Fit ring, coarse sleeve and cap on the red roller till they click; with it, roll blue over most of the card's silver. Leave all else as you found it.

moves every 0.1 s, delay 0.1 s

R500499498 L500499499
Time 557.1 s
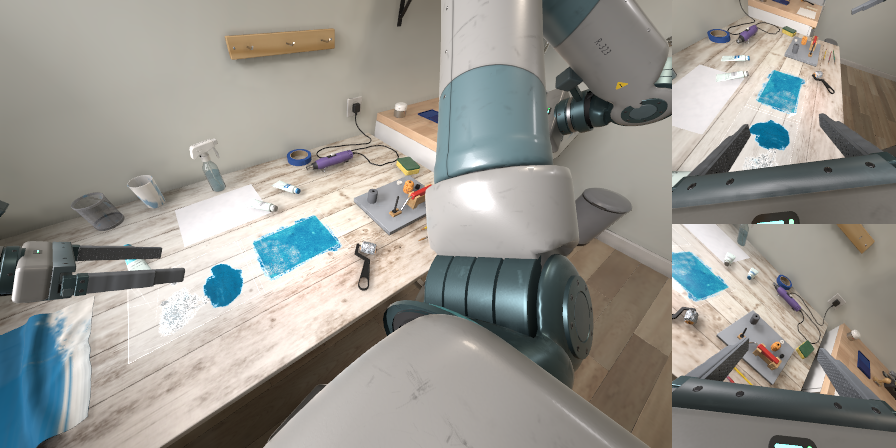C546 R582568386452562562547458578128e543485358 L415594315560563548576471443128e362606219

B498498500
B491493500
B482485500
B472478500
B465472499
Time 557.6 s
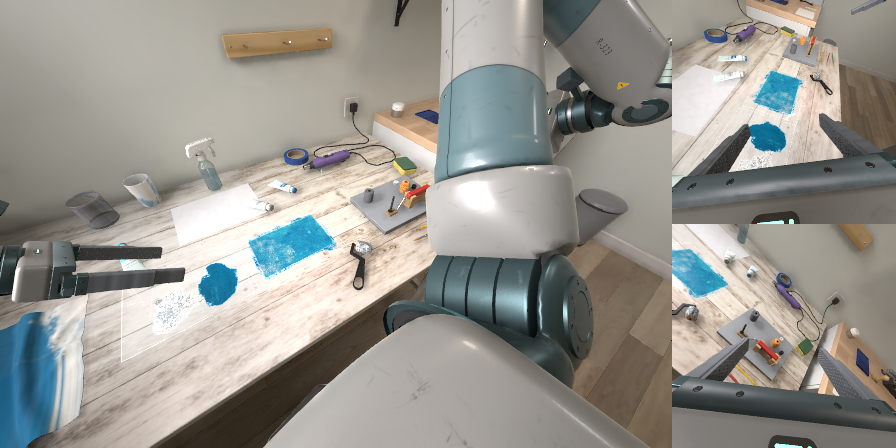C546 R583567385452562562547458578128e544485358 L416594315561563548576470443128e363606219

B458466499
R501499500 B453462499
B450459499
B448458499
B448458499
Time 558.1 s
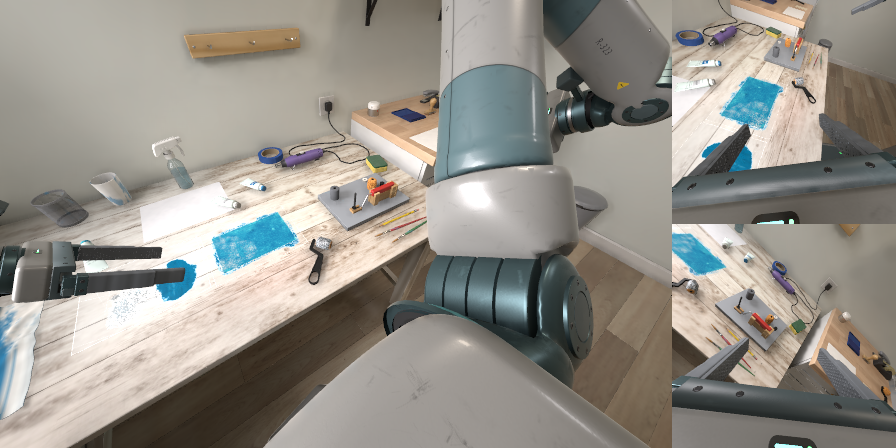C546 R583568386452562562547459578128e543485358 L415594315560563548576471443128e362606220

B449459499
B452461499
B456465499
B463470499
B471476499
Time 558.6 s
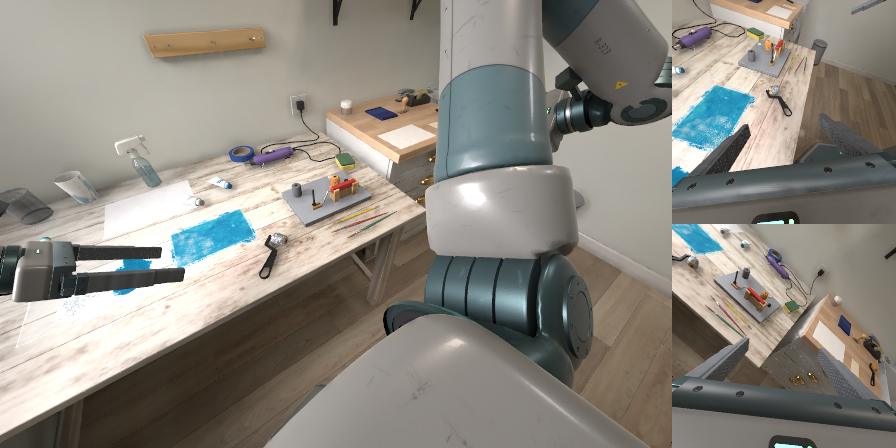C546 R582568386452562562547459578128e541485359 L415594315560564548577471443128e361606220

B479483500
B487490500
hold
hold
hold
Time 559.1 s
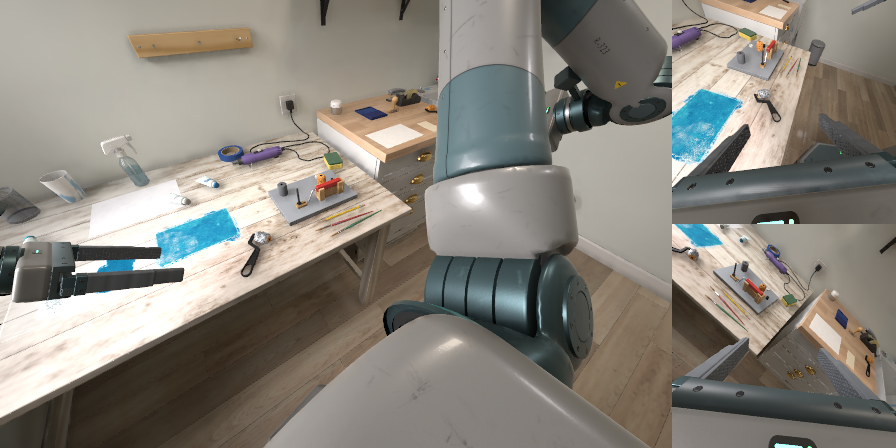C546 R582567386452562562547459578128e542485359 L415594315560563548577471443128e362606219

hold
hold
hold
hold
hold
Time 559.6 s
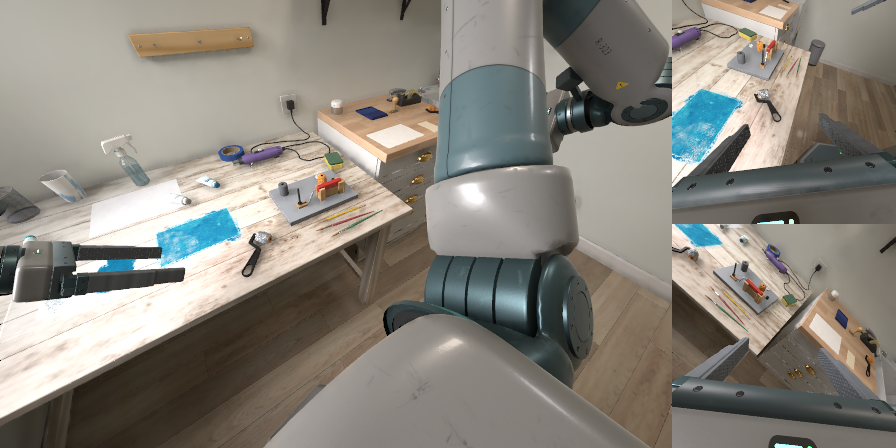C546 R582568386452562562547459578128e542485358 L415594315560564548577471443128e362606220

hold
hold
R502499499
R504499499500501499500
R506500500499501498500
R508500500499501496500
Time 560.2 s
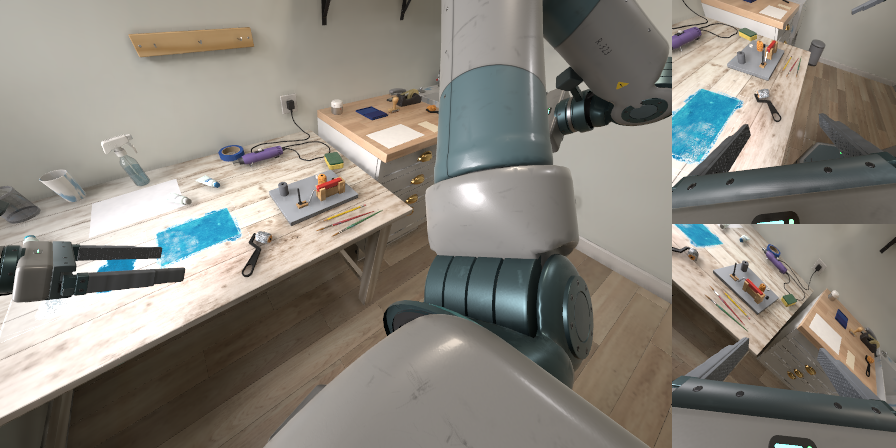C546 R583568386452562562547458578128e543486359 L415594315560563548577471443128e362606220

R510500501498502495500
R513500501498502494500e491508506
R515500502498503493500e490510508
R517500503497503492500e489512509
R519500504497503491500e488512509
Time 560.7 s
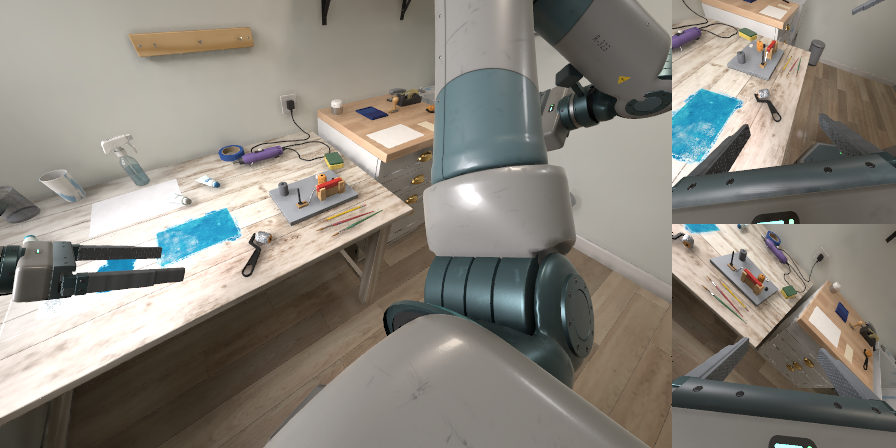C546 R588568387459567562546457578128e540488361 L415594315560563548577471443128e362606220

R522499504497504490500e488513509
R524498505497504489500e487514510
R526497505496504488500e486516511
R528496506496504486500e485518511
R529494507496505485500e484520512
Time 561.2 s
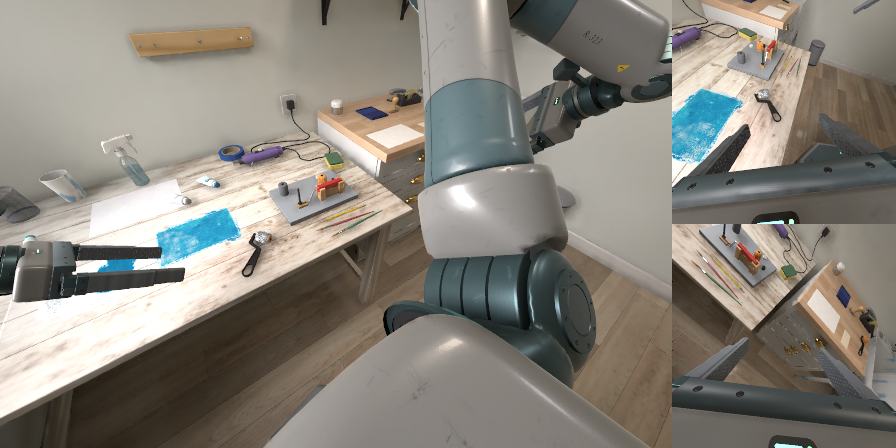C546 R597568389472575560544455578128e536494365 L415594315560563548577471443128e362606220

R531492508496505484500e483521512
R531489510496505484500e483523512
R532487511496505483500e483525513
R532484512497505481500e482528513
R532481514497505480500e481530513
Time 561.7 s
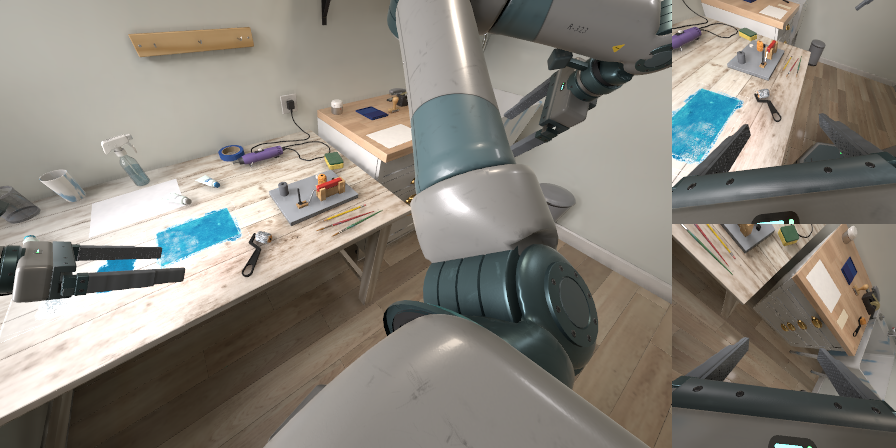C546 R609565393493583556538451578128e531503369 L415594315560563548577471443128e362606220

R531479516497505479500e481532513
R529476518497505479500e482535513
R527473520498504478500e482535512
R525470523498504477500e483539512
R521468526498503477500e482540511
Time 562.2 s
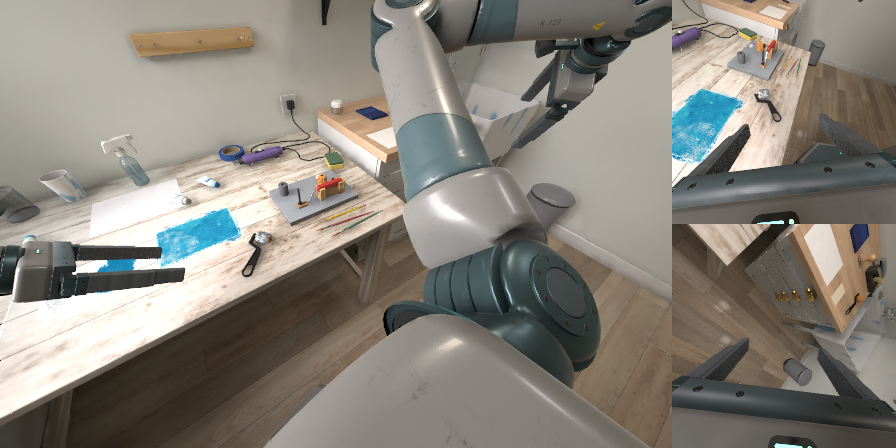C546 R621556400520583551528445578128e524515374 L415594315560563548577471443128e362606219

R517466530498502476500e482542510
R512465534499501475500e483544509
R507464537499501475500e483547508
R501464541500500474500e484550507
R494465545500498474500e486553506
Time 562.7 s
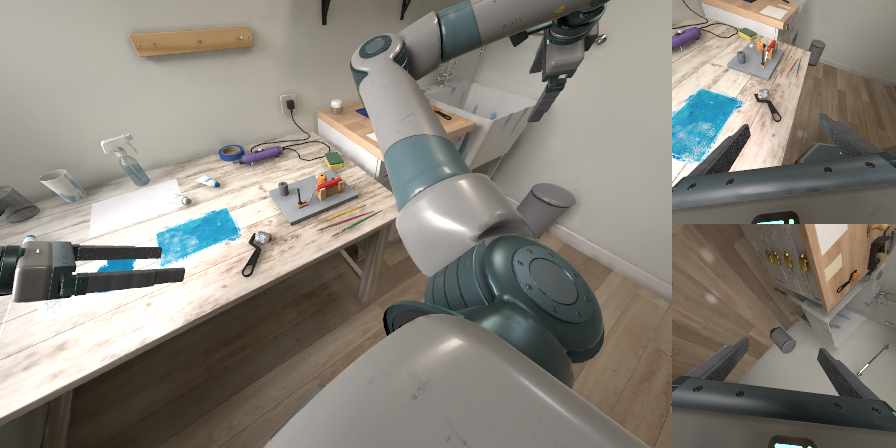C546 R627543413548574548511441580128e519532378 L415594315560563548577471443128e362606219

R488466549500496474500e490556505
R483466553500495473500e492555503
R478465556500494471500e495557501
R472462561500492468500e500557500
R465451565500489462500e507558499
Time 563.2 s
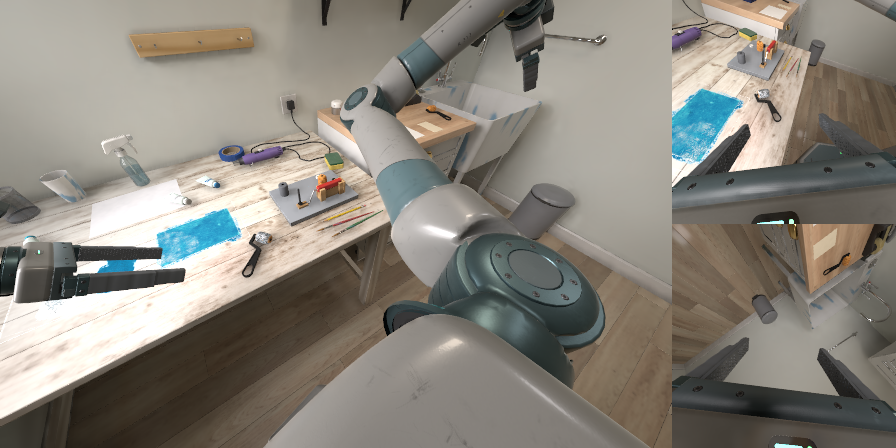C546 R622530434569552550485442580128e516554379 L415594315560563548577471443128e362606219

R459436568499486455500e517554499
R453420566498485448500e527545500
R449409560496485444500e538534501
R443405552495487442500e542522502
R437408546493488440500e549515502
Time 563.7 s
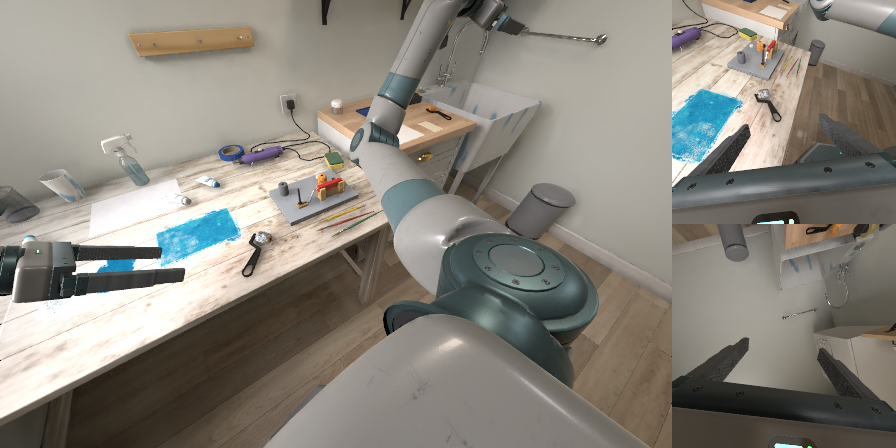C546 R605502460578506562442471576128e527569379 L416594315560563548577471443128e362606219

R430416542491490437500e552512500
R424430540489493432500
R423449539487497427500
R429470535486503424500
R442490529486508423500e576509488
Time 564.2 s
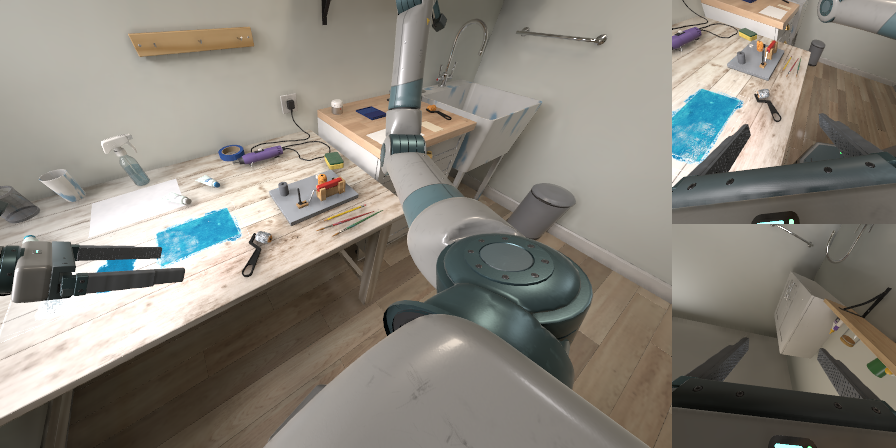C546 R578474478552456573439540568128e549573379 L415594315560563548576471443128e362606219

R458505522488513425500e577507483
R472516515491516427500e578503479
R482522508494517429500e577498476
R488526504496517432500e573492474
R490528501497516434500e568486472
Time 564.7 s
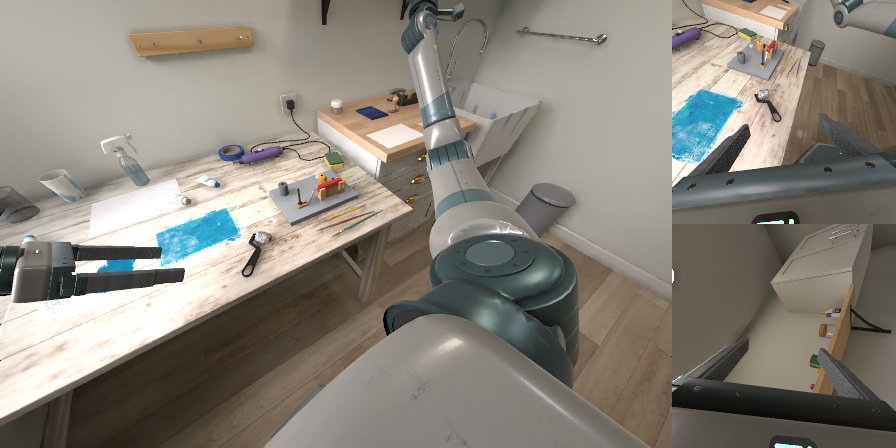C546 R563479487510436576517576562128e579574371 L415594315560563548576471443128e362606219

R490530499497515437500e561480473
R489534499497513438500e555474473
R488539500497512439500
R488543501496510439500
R489548501495509439500
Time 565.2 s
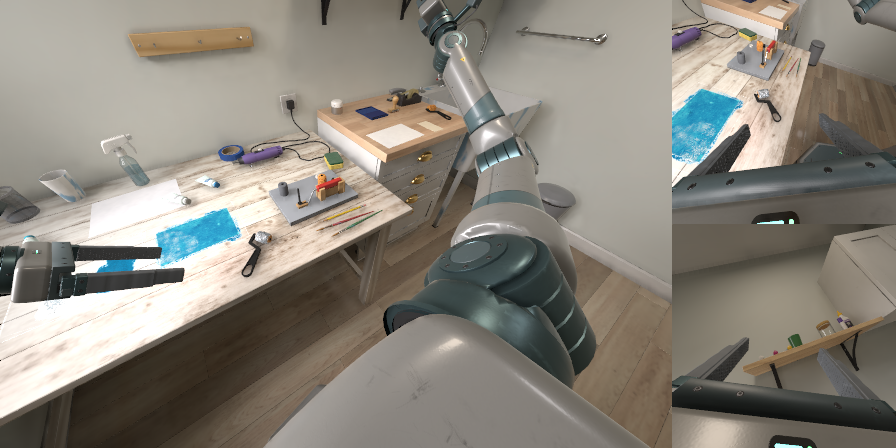C546 R558493488473447581580534549128e601565360 L415594315560563548576471443128e362606219

R492552501494508440500
R496555500493507440500e526448481
R500557499492505440500e519446481
R505557497491504440500e512445485
R510556495491503441500e506443487
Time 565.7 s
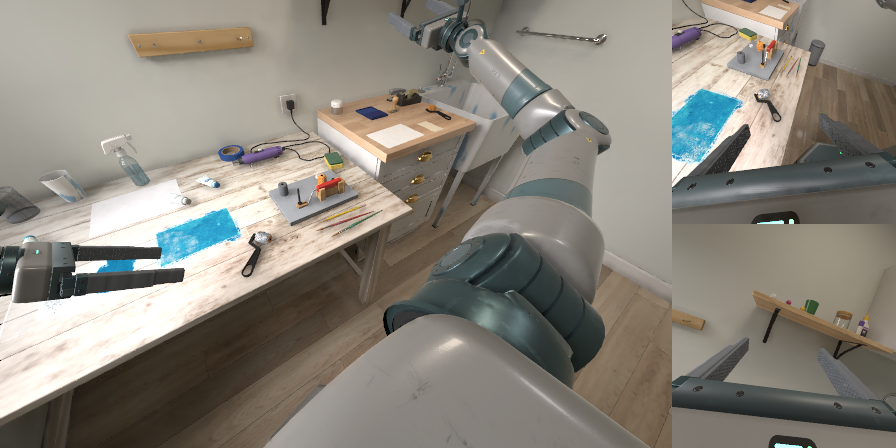C546 R556514490453487587585465540128e611544352 L415594315560563548576471443128e362606219

R514554494490503442500e499442490
R518550493490502443500e492441493
R521544492489502443500e485442496
R524538491489502444500e479443499
R526532490489501446500e473445501
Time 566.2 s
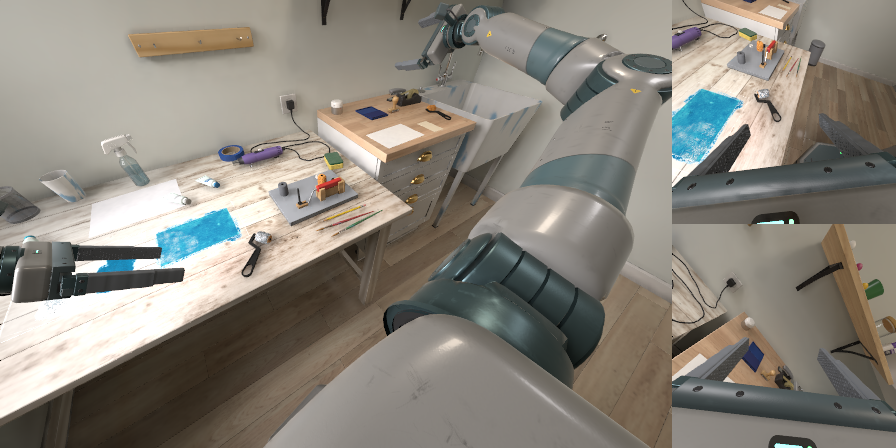C546 R562535488465534587537419546128e609522348 L415594315560563548577471443128e362606219

R527525489488501447500e467448504
R527517489488501449500e463452506
R526510488488501450500e459455508
R524503489489501451500e456459509
R521497489489501453500e453463510
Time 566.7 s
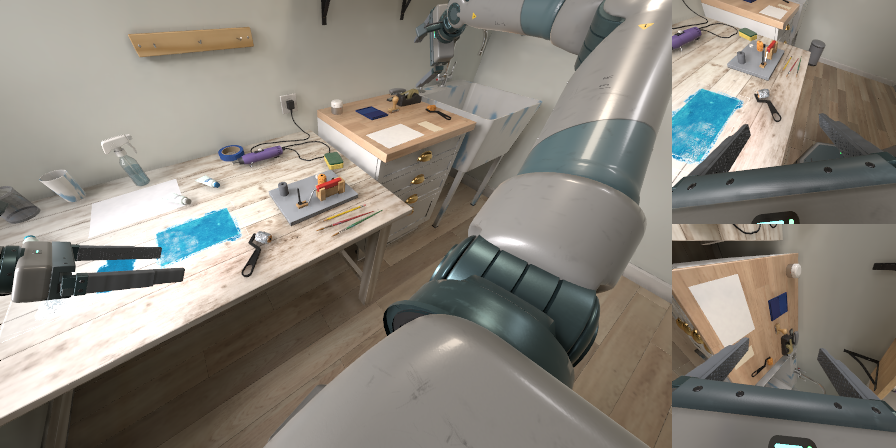C546 R572544485502560580478422559128e596503350 L415594315560564548577471443128e362606219

R517492490490501454500e450468512
R512487490490501456500e448472512
R508484491491501457500e447477513
R505481492491502459500e447482514
R502480492491502461500e447487514
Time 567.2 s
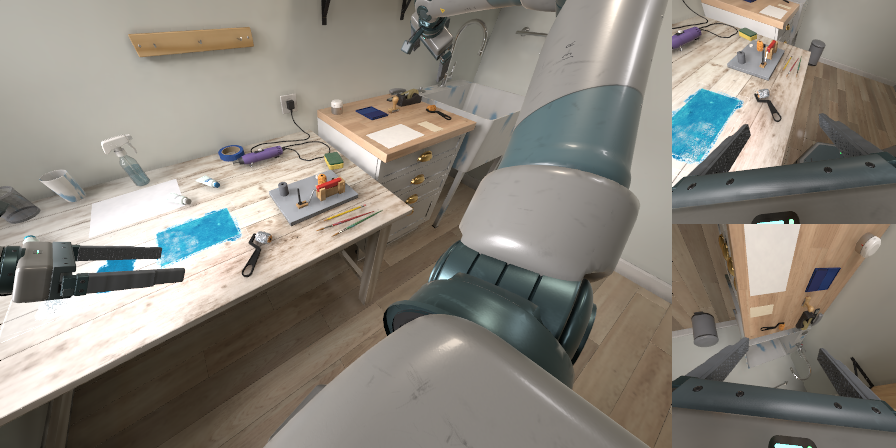C546 R578541482540558571440458568128e578492354 L415594315560564548577471443128e362606219

R499480493491503463500e449492514
R497480493492503464500e450496514
R495481493492503466500e453499514
R494482493492503468500e455502513
R494483493493504470500e458505513
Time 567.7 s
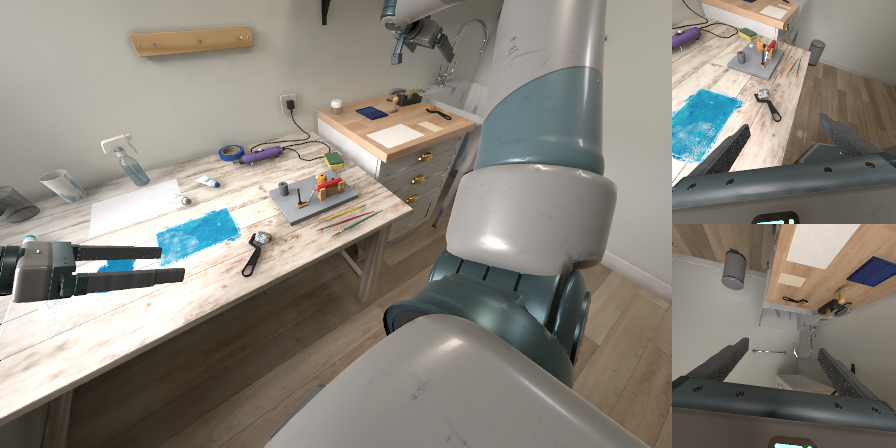C546 R578534479567539563432500573128e560489359 L415594315560564548577471443128e362606219

R494485493493504472500e461508513
R493486493494504473500e463510513
R493487493494504475500e466511512
R493488494494504477500e469512512
R493489494495505478500e471514511
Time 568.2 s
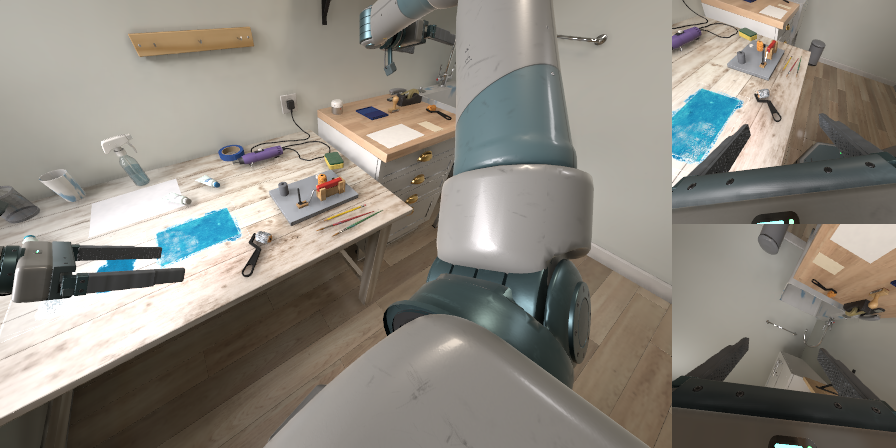C546 R575529478581516557442532575128e547492362 L415594315560564548577471443128e362606219

R493490494495505480500e474515511
R493491494496504482500
R493491494496504484500
R494492494497504485500
R494494494497504487500
